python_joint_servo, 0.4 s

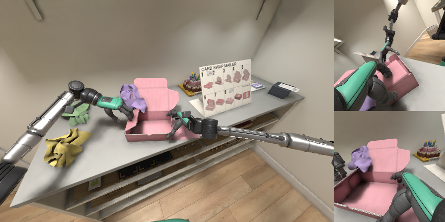R joints 72 58 -91 116 16 -29 117, 526 -60 64, 16 69 -70, 99 -12 10, 96, tips 15 -21 118, 21 110 122, 9 116 119, -15 116 118, -28 104 102. L joints 59 34 -36 68 104 -90 -77, 549 151 99, -3 -33 -94, 11 94 -33, 47, tips 15 -16 124, 24 -78 125, 6 -78 125, -10 -40 66, -21 -39 59. Torso joints 230. Base. Head -6 33. Camera 149 -9 489, 75 -8 -66, -10 -99 1
right.servo_j([1.265, 1.013, -1.580, 2.017, 0.274, -0.514, 2.035])
right.gripper.move(0.096)
right.move_thumb(0.015, -0.021, 0.118)
right.move_index(0.021, 0.110, 0.122)
right.move_middle(0.009, 0.116, 0.119)
right.move_ring(-0.015, 0.116, 0.118)
right.move_little(-0.028, 0.104, 0.102)
left.servo_j([1.022, 0.588, -0.621, 1.180, 1.819, -1.568, -1.348])
left.gripper.move(0.047)
left.move_thumb(0.015, -0.016, 0.124)
left.move_index(0.024, -0.078, 0.125)
left.move_middle(0.006, -0.078, 0.125)
left.move_ring(-0.010, -0.040, 0.066)
left.move_little(-0.021, -0.039, 0.059)
torso.move(0.230)
base.move(0.000, 0.000, 0.000)
head.move(-0.102, 0.579)

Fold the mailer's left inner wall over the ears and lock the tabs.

right.servo_j([1.273, 1.005, -1.593, 2.001, 0.307, -0.505, 2.027])
right.move_thumb(0.015, -0.020, 0.119)
right.move_index(0.021, 0.110, 0.121)
right.move_middle(0.004, 0.116, 0.119)
right.move_ring(-0.013, 0.108, 0.121)
right.move_little(-0.028, 0.106, 0.102)
left.servo_j([1.097, 0.532, -0.755, 1.228, 1.618, -1.524, -1.215])
left.move_thumb(0.015, -0.016, 0.125)
left.move_middle(0.007, -0.079, 0.125)
left.move_ring(-0.010, -0.040, 0.065)
head.move(-0.099, 0.579)
